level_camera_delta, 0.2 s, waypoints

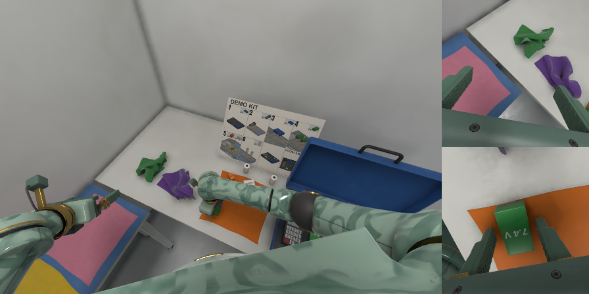R -35 724 251, 0 100 0, 40 0 92, 55. L -358 472 190, -13 74 65, 98 1 19, 110. Base. Head -12 52. Camera 749, 0 78 62, 100 0 0

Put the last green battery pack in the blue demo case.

R500500500500500500496 L500500500 B500500500
